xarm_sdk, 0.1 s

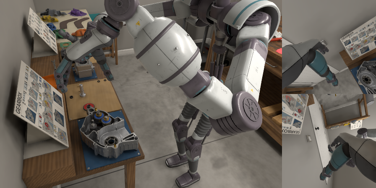R 756 8 505, 69 54 48, -27 81 -52, 85, tips 21 -14 152, 21 129 153, 8 54 93. L 730 302 520, 0 0 -100, -100 0 0, 119, tips 22 14 152, 30 -130 154, 6 -130 154. Base. Camera 773 871 895, -29 -74 -61, -94 35 3
right.set_servo_cartesian([756.4, 8.5, 505.4, -47.7, 44.8, -19.0])
right.set_gripper_position(609)
right.move_thumb(21.4, -13.9, 151.8)
right.move_index(21.4, 129.4, 152.6)
right.move_middle(8.1, 54.2, 93.0)
left.set_servo_cartesian([729.9, 302.0, 520.3, 179.8, -0.2, -90.0])
left.set_gripper_position(850)
left.move_thumb(21.5, 13.6, 151.9)
left.move_index(29.9, -129.6, 153.6)
left.move_middle(5.8, -130.1, 154.5)
base.move(0.0, 0.0, 0.0)

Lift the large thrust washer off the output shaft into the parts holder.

right.set_servo_cartesian([784.6, 4.0, 487.2, -32.2, 69.0, -13.9])
right.move_thumb(21.2, -13.5, 151.9)
right.move_middle(8.0, 54.2, 92.9)
left.set_servo_cartesian([729.7, 302.2, 520.3, 179.8, -0.2, -90.0])
base.move(0.1, -0.1, 0.0)
